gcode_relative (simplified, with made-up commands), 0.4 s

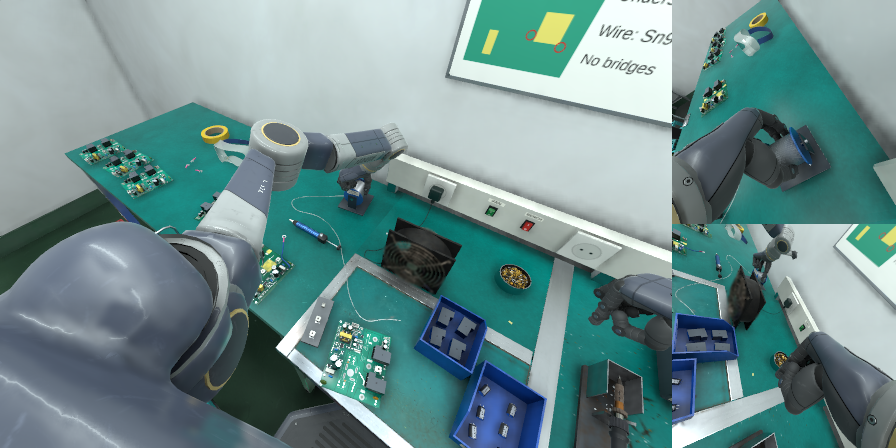R 476 -203 192, 8 10 -99, 64 76 13, 0, tips 21 44 80, 17 46 124, 6 43 74, -10 40 66, -22 39 60. L 660 358 59, 15 -8 -99, 13 -99 10, 41, tips 14 -17 124, 24 -74 125, 5 -74 125, -10 -43 56, -22 -42 51. Base. Head 35 48. Camera 101 46 607, 54 38 -75, 57 -82 0

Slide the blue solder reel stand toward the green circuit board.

T1 G91 G1 X0.1 Y-0.2 Z0.0
T2 G91 G1 X0.2 Y-0.2 Z-7.5 A0.1 B-0.1 C0.2 S42.3
T2 M100 (thumb) -4.2 44.1 16.0
T2 M100 (index) 1.2 -22.5 6.0
T2 M100 (middle) 0.4 -22.7 8.3
